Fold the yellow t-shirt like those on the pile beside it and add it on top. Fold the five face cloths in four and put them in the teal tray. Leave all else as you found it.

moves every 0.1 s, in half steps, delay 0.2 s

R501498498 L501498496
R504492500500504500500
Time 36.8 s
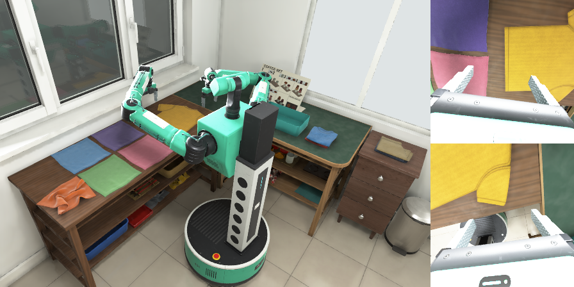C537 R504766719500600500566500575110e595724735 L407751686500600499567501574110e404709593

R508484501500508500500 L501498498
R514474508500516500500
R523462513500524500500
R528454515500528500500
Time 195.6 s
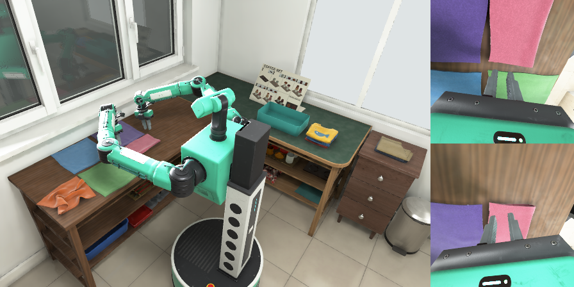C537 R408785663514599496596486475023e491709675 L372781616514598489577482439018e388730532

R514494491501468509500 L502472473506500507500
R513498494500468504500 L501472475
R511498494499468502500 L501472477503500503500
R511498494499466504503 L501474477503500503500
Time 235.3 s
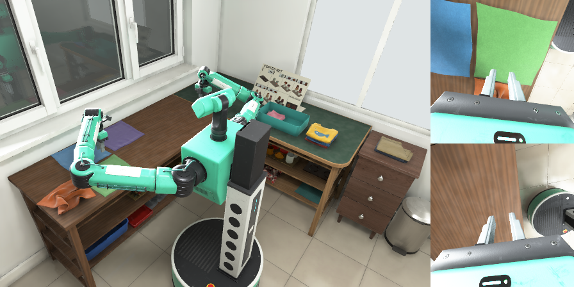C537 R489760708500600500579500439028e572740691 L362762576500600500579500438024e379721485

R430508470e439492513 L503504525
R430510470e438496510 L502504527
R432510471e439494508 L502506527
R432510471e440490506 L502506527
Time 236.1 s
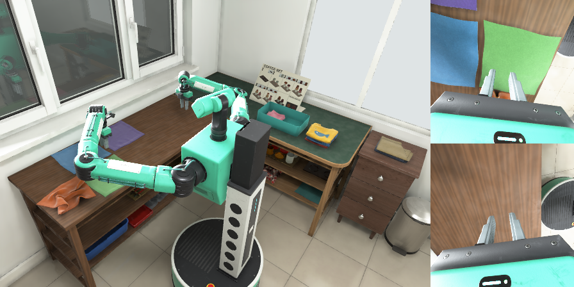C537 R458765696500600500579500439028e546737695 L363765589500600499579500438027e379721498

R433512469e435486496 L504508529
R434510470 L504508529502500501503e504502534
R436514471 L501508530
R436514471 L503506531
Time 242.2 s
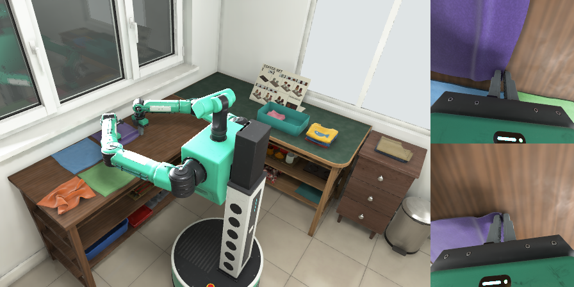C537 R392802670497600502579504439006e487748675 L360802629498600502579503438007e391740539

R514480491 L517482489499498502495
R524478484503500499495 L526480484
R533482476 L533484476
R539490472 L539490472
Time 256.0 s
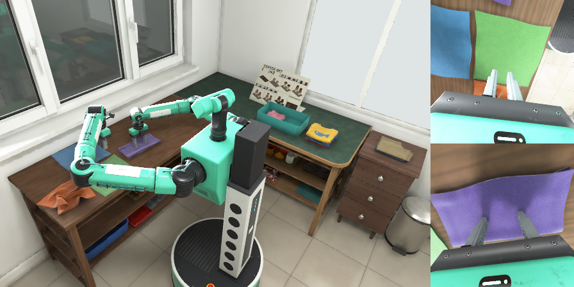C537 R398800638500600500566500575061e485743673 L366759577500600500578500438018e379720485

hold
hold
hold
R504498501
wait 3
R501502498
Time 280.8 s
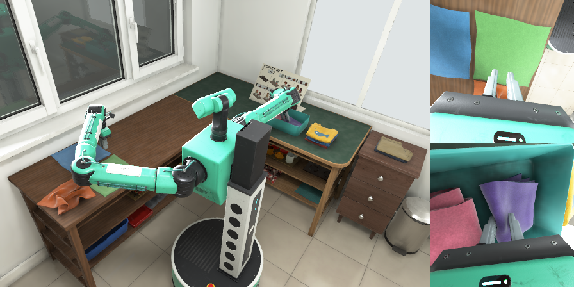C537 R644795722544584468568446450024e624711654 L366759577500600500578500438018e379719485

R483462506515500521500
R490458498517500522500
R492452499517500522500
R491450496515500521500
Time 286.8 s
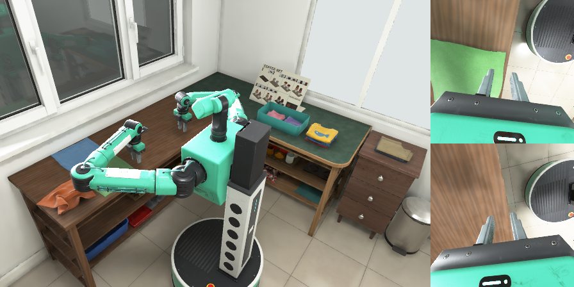C537 R461773641498600503578503438032e535739694 L409777573498600503578503437032e378726484

R460520416 L523510496
R465518420 L522508498
R471516426 L520506497
R480512443 L516504498
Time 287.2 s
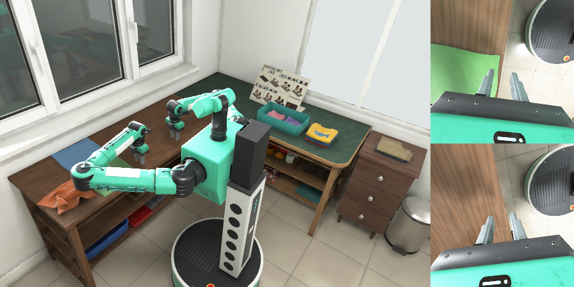C537 R452778622498600503578504437032e515740690 L414779573498600503578504437032e378726486

R487508463 L512502498
R495502481
hold
hold
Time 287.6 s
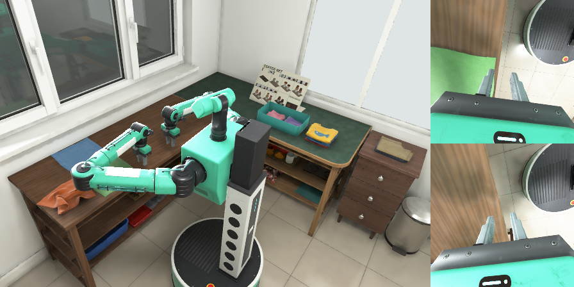C537 R449780615497600503578504437032e506741686 L416780573498600503578504437032e378727486

hold
hold
hold
R502500501
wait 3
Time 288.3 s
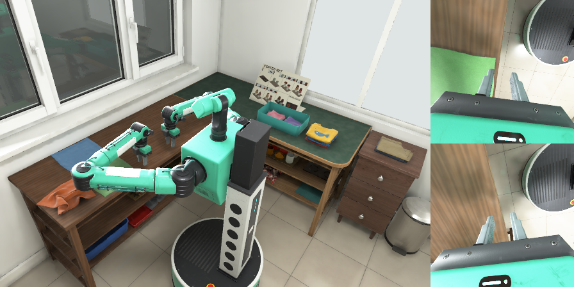C537 R449780615497600502578504437032e506741686 L416780573498600503578503437032e378727486

B501503500
B503512500
B507525500
B511537500
B514547501
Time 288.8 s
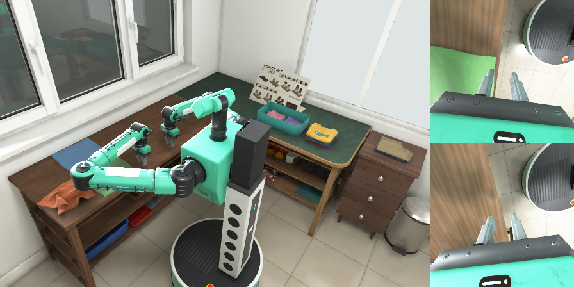C537 R447780613497600502578504437032e502741683 L414779571497600502578504437032e374727483

B515555501
B516559500
B517559500
B517557501
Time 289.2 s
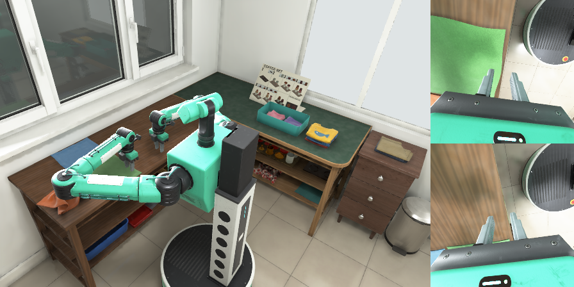C537 R429780598497600502578504437032e484741667 L396780556498600503578503437032e356727467

L502500501499500502500 B515552501
B512544500
B509533500
B506521501
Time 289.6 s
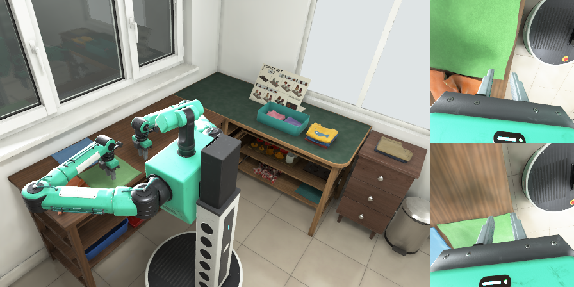C537 R410780581498600503578504437032e466741651 L377780539497600503578504437032e339727451

hold
hold
hold
hold
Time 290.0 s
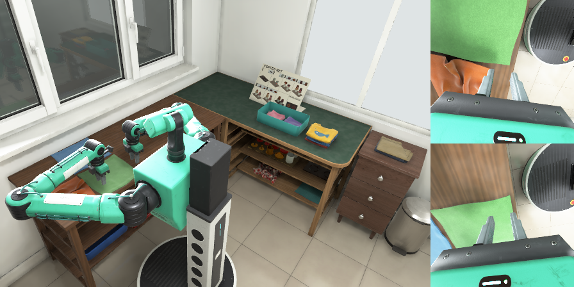C537 R405780576497600503578504437032e462741648 L372780534497600502578504438032e335727448

hold
hold
hold
R503500499 L503500499
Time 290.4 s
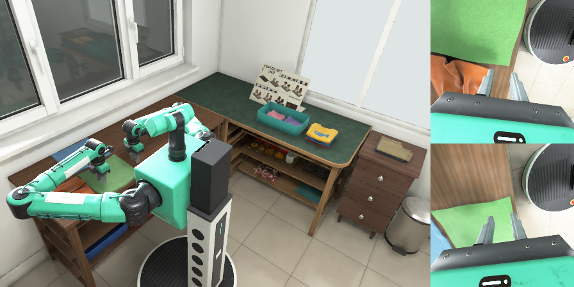C537 R405780576497600503578504437032e462741648 L372780534497600502578504438032e335727448

R503508497 L505508498
R507518494500500500497 L509516495
R510530491 L513530494
R513540490 L516540493
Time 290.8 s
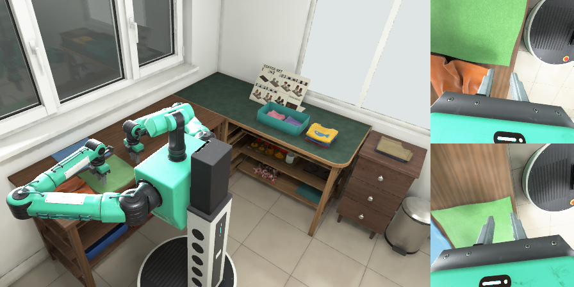C537 R405781576497600502578504437030e462742648 L373781533497600502578504437032e335728448

R510548491 L516548493
R507550494 L510550495
R506550496 L506550496
R503546497 L503546497
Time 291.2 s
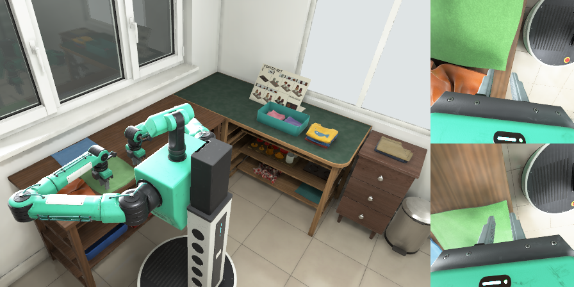C537 R407791574497600502578504437029e463748647 L375791532497600502578504437032e335734448

R503534499 L503534497
R503520499 L503520499
R503510499 L501510498
hold
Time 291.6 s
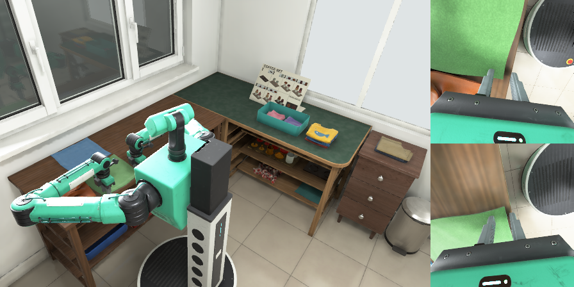C537 R408800573497600502578504437029e464753647 L376800532497600502578504438032e335738448

hold
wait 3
R501500498 L502500501
R501502498 L502502501
R502504501 L503504499
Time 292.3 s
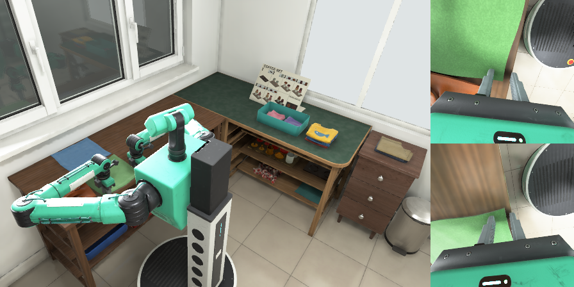C537 R408801573497600502578504437029e464753647 L376801532497600502578504437032e335739448

R502504501 L501504498
L501502498
R501502498 L501502498
R501504498 L503504499
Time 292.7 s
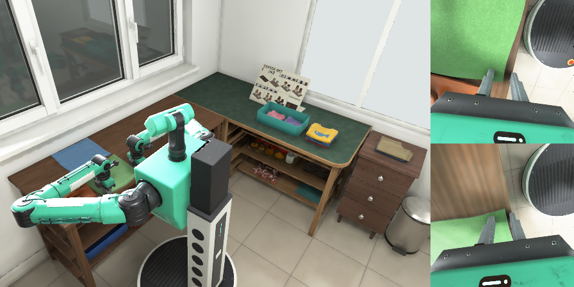C537 R408802574497600502578504437029e465753647 L376802532497600502578504437032e335739448

R503504499 L502504501
R503504499 L500504500
R500504500500500500495 L501504498498500499494
L500504500
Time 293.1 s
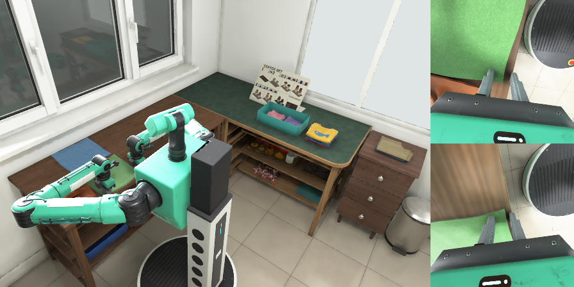C537 R408802573497600503578504437029e465754647 L376802532497600503578504438032e335740448

R499504502498500499492 L497504501500500500491
R499502502 L497502503
R497504501501500498496 L497504503501500498496
R497504503 L497504503
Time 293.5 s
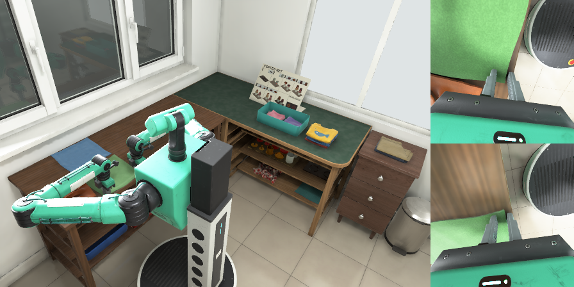C537 R407802574497600502578504437020e465754647 L375802532497600503578504437022e335740448

R497502503500500500496 L497502501498500499495
R497504503 L497504503
R499504504500500500496 L495504502500500500496
R499502504 L495502502
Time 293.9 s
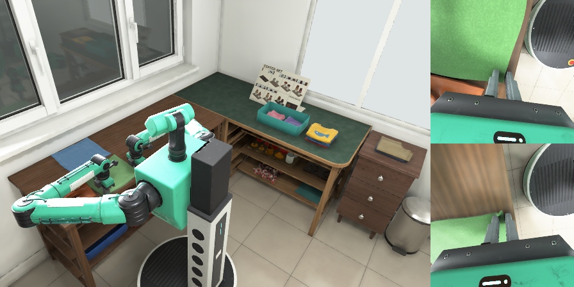C537 R406802574497600502578504438008e465754647 L375802533497600502578503437012e335740448

R499504504501500498497 L495504502500500500496
R499504504 L497504503
R499504504 L497504503
R499504504500500500500
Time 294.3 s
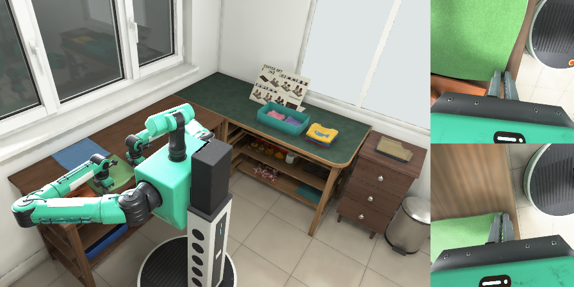C537 R406802575497600502578504438004e464753647 L374802534497600503578504437008e335740448

R499502504 L497504501
hold
hold
hold
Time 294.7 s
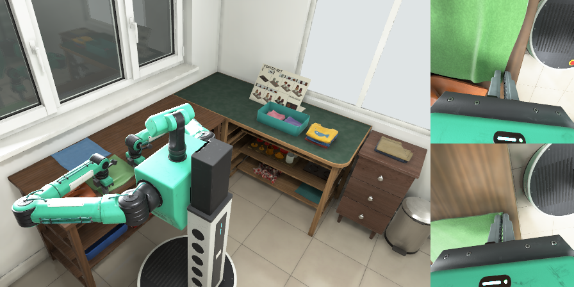C537 R405802575497600502578504438004e465753647 L373802534497600503578504437007e335740449

hold
R502498501 L499496497
R502490501 L499490497
R502486501 L500486500499498502500
R502482501 L503484499499498502495
R502482501 L503482499
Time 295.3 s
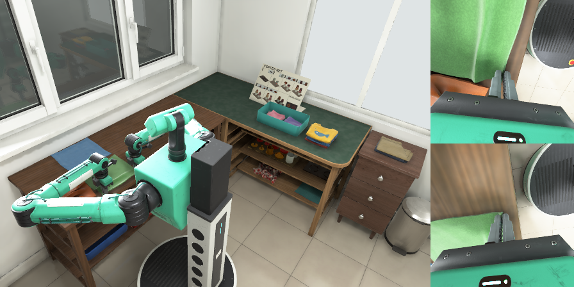C537 R405800575497600502578504438003e464753647 L373800534497600502578504438005e335739449

R501484498 L501484498
R501490498 L501490498
hold
hold
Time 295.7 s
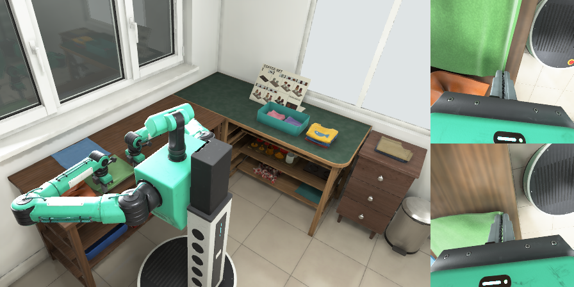C537 R405797575497600502578504438003e464751647 L373797534497600502578504438003e335737449

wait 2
R502488501 L500488500
R499476502499500497500 L499476504499500497500
R494462504497500497500 L493464506497500497500
R488454508497500497500 L488454508497500497500
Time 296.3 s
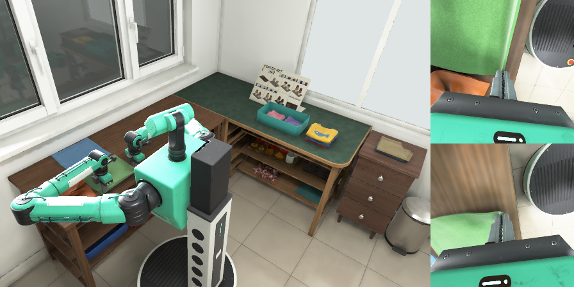C537 R405795576498600502578503438003e464750647 L373795534498600502578503438003e335736449

R484448513497500497500 L484448513497500497500
R481448516498500495500 L481450516497502497500
R475450520498500495500 L475452520497500497500
R470454522497500497500e491458501 L470454522497500497500
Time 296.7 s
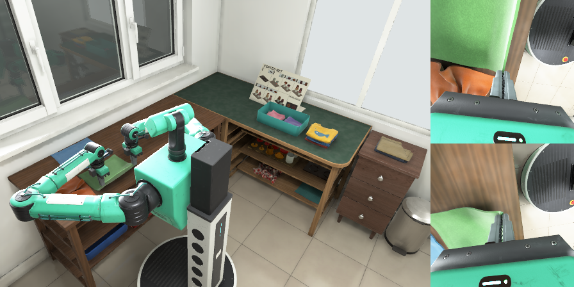C537 R401785578501600499578499438003e462745647 L369785537500600500578499437003e335731451

R466462525497500497500e493450502 L466462525496500494500
R466470527496500494500e490466498 L466470527496500494500e502484529
R462476530494500493500 L462476530494500493500e502486533
R459480533494500493500 L459480533494500493500e502490533
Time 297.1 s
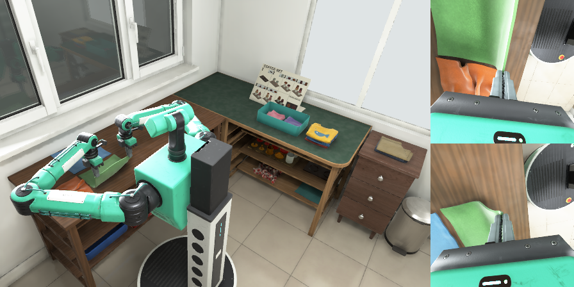C537 R394776584505600497578494438003e460736647 L362777543505600496578494438003e335727455

R458486535495500491500e478490489 L458486535495500491500
R457490533495500491500e480472492 L456492534493500491500
R457498533492500493500e478476489 L457500533492500493500e504502527
R457506533492500493500 L459508533492500493500e507510543
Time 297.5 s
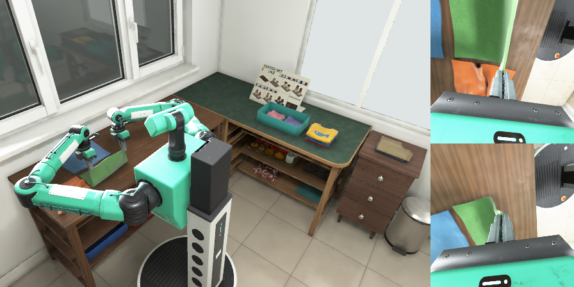C537 R383773592512599491577485438003e457732646 L351774552512599491577485438003e335726463

R459514533493500491500 L459512533493500491500
R460518531495500491500 L459518533493500491500
R462524530495500491500 L462524530492500493500
R466526527495500491500 L466526527494500493500
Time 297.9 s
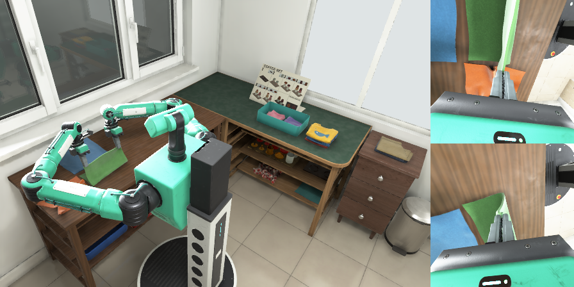C537 R375776599518597486576477439003e451733643 L343776559518597486576477439002e337728472

R468534526494500493500 L469534524495500491500
R469540524494500493500 L470540522495500491500
R475546520494500493500 L475546520494500493500
R481546516494500493500 L481548516494500493500
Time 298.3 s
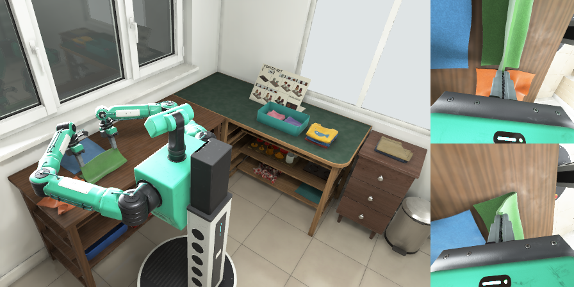C537 R366785606525595480574468441003e445737639 L335785565525595480574468441002e340733482

R487546510496500494500 L487546510495500496500e514520540
R491544505498500495500 L491544505497500497500
R495536502499500497500 L495534502497500497500
R497524501 L497524501
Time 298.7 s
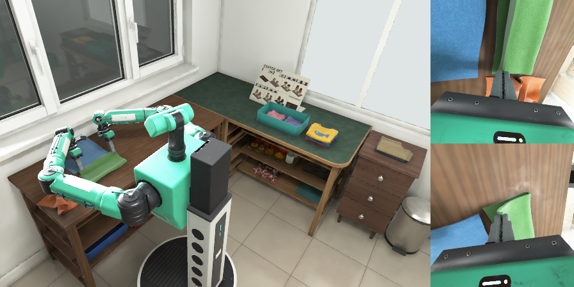C537 R364794608529593477573463442003e441741635 L332794568528593477573464442002e342737489

R500510500500500500500 L500510500
hold
hold
hold
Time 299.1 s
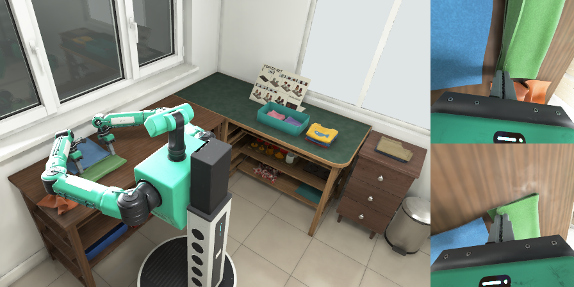C537 R363798608529593477573463442003e440743634 L332798568529593477572463442003e343739491

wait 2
L501500496
hold
L501498498
hold
R503498499 L501498498
hold
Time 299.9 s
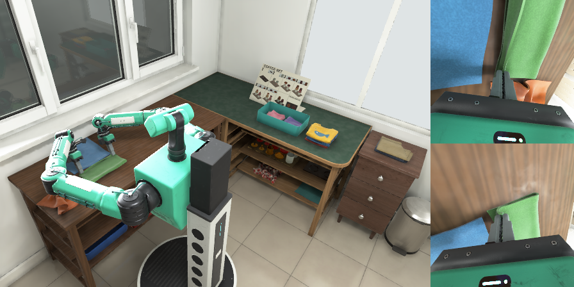C537 R363798608529593477573463442003e440743634 L332798568529593477572463442003e343739491

hold
R501500498 L501500496
L501502496
R501502498 L502502494
R501500498498502499500
R501500498
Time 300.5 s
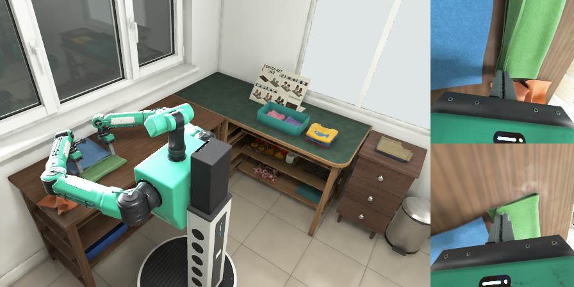C537 R363798608529593477573463442003e440743634 L332798567529593477572463442003e343740490

R501498498500500500500
hold
hold
hold
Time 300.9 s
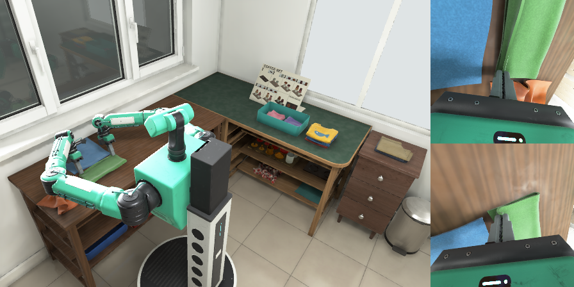C537 R363798608529593476572462442003e440744634 L332798567529593477572463442003e343740490

R500498500500500500506 L500500500500498500510
R497498503500500500512 L497500501498498499513
R497496503 L497500501
R497492503502498501500 L499494502
R496474505503496503500 L497474503501500503500
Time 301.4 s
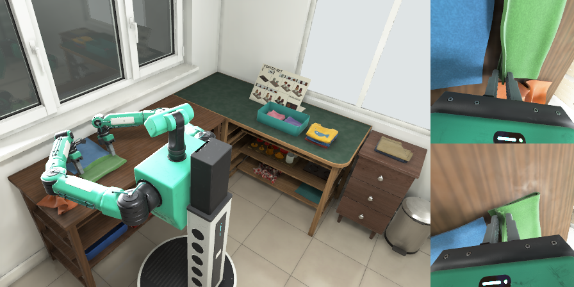C537 R362798609530593476572462442015e439743634 L331799568530592476573462443016e343740491

R494458504502492505504 L492454503503500503500
R497454497505484510500 L494450493506500507500
R498462488508478514504 L498458482509500510503
R501468481509474516500 L498462471510500513500e480472453
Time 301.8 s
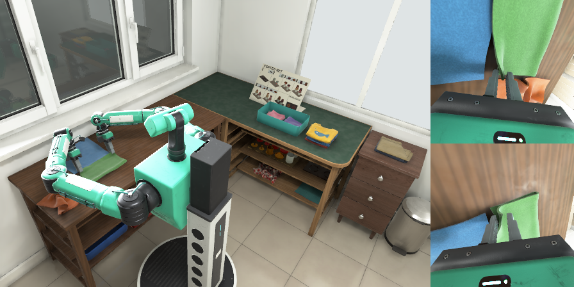C537 R361792609527594480578467446019e439739634 L330791568527594478574465442016e343736490

R503470475509472516504 L498464467510500513500e481472450
R505476472509474516500 L498466463508500512500e484484442
R503480471509474516503 L497468458509500510500e485486445
R500486472507474516500 L497470458509500510500
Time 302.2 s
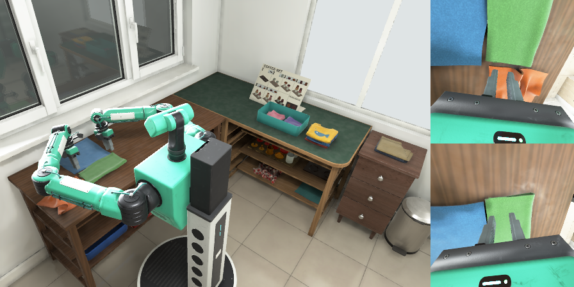C537 R361786605519598490589478460027e441735636 L329785563519597485576475440019e338731477

R499490476507472516504 L498470461508500512500
R498492478504470512500e500488500 L499470463505500509500
R500498478500470504500 L499474463503500503500
R500500478499468502500 L499476465503500503500
